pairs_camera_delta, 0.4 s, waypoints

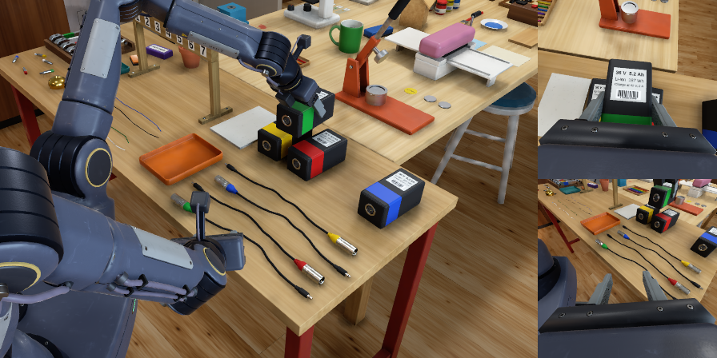R -90 101 871, 3 -11 99, 100 -9 -4, 52. L 92 -174 1234, 39 35 85, 75 42 -51, 70. Camera 761, 3 -79 -62

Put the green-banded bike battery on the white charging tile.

R: position x=-27 y=-23 z=+86 rotation rx=-6.0 ry=-13.4 rz=-9.9 grip=-12 | L: position x=-77 y=-42 z=+43 rotation rx=+0.4 ry=+0.3 rz=+0.4 grip=-10
